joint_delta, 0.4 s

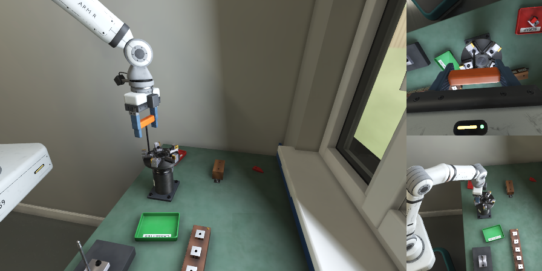R joints -16 20 112 0 48 -136, 518 129 258, 0 0 -100, 48 88 0, 75. Torso joints 569. Base. Camera 624 -466 514, 12 89 -43, 99 -12 2

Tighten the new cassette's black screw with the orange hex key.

R500506503500491543490 B500500500
